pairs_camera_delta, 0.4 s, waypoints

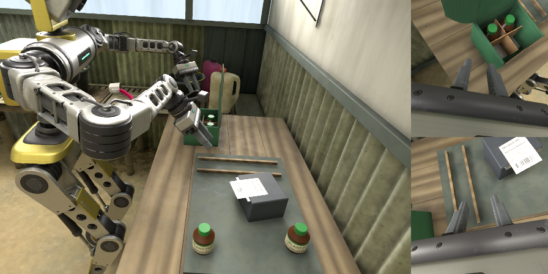R 8 12 799, 59 71 39, -6 52 -85, 41. L -51 -220 1181, 42 91 -2, -72 32 -61, 29. Base. Camera 581, 5 -85 -52

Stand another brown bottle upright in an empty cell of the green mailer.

R: position x=-4 y=+88 z=-118 rotation rx=+0.0 ry=+3.0 rz=+3.6 grip=+3 | L: position x=+0 y=+0 z=+0 | base forward=+0 left=+0 turn_left=+0.0
